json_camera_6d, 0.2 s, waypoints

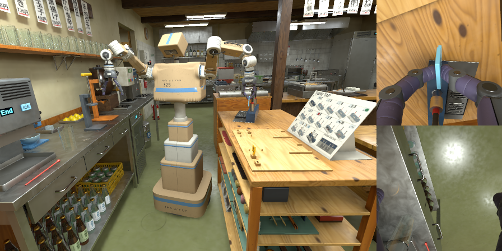R -497 -212 1261, 4 95 30, 95 5 -30, 126, tips 0 -74 146, 0 74 147. L 417 -193 1309, 13 89 44, -94 -3 34, 0, tips 0 7 145, 0 -8 146. Base. Camera 1296, -4 -95 -30
{"right": {"position": [-0.497, -0.212, 1.261], "rotation": [0.299, -0.298, 0.906, 0.953, 0.054, -0.297], "gripper": 0.126, "thumb": [0.000, -0.074, 0.146], "index": [0.000, 0.074, 0.147]}, "left": {"position": [0.417, -0.193, 1.309], "rotation": [-0.312, 0.460, -0.831, -0.941, -0.027, 0.338], "gripper": 0.000, "thumb": [0.000, 0.007, 0.145], "index": [0.000, -0.008, 0.146]}, "base": [0.000, 0.000, 0.000]}

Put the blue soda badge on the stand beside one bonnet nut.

{"right": {"position": [-0.497, -0.211, 1.260], "rotation": [0.298, -0.298, 0.907, 0.954, 0.055, -0.296], "gripper": 0.126, "thumb": [0.000, -0.074, 0.146], "index": [0.000, 0.074, 0.147]}, "left": {"position": [0.417, -0.192, 1.309], "rotation": [-0.312, 0.461, -0.831, -0.941, -0.028, 0.338], "gripper": 0.000, "thumb": [0.000, -0.012, 0.135], "index": [0.000, 0.021, 0.128]}, "base": [-0.026, -0.007, -0.003]}
